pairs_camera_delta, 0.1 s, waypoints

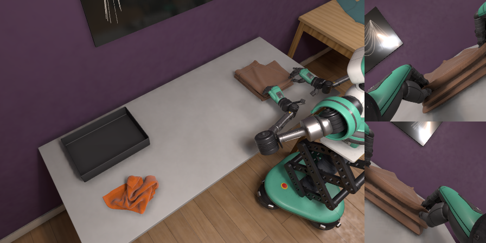R 693 -280 1732, -50 0 86, -48 -83 -28, 4, tips 16 32 124, 22 52 126, 3 51 128, -13 47 122, -27 88 110. L 523 -180 1657, -32 -10 94, 31 93 20, 0, tips 17 -36 124, 22 -52 126, 2 -50 126, -13 -48 122, -28 -49 109. Base. Camera 1279, 0 -60 -80

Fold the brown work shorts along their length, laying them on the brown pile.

R: position x=+0 y=+8 z=+2 rotation rx=-0.7 ry=+0.1 rz=-0.2 grip=-4 thumb thumb_x=+5 thumb_y=+42 thumb_z=-22 index index_x=-4 index_y=-27 index_z=-15 middle middle_x=+3 middle_y=-17 middle_z=-10 ring ring_x=+0 ring_y=+0 ring_z=+0 little little_x=+0 little_y=+0 little_z=+0 | L: position x=+0 y=+8 z=+1 rotation rx=-0.4 ry=+0.1 rz=-0.1 thumb thumb_x=+4 thumb_y=-43 thumb_z=-25 index index_x=-4 index_y=+29 index_z=-15 middle middle_x=+4 middle_y=+14 middle_z=-8 ring ring_x=+0 ring_y=+1 ring_z=+0 little little_x=+0 little_y=-1 little_z=+0 | base forward=+0 left=-1 turn_left=+0.0
